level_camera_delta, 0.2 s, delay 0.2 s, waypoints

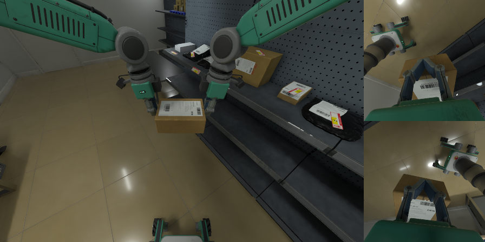R 92 301 345, -11 99 0, 0 0 -100, 0. L -99 302 344, 12 99 0, 0 1 100, 0. Base. Head 0 45. Camera 459, 0 71 70, 100 0 0

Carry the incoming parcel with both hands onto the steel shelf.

R494498500500500503500 L509497500500499497500 E501500
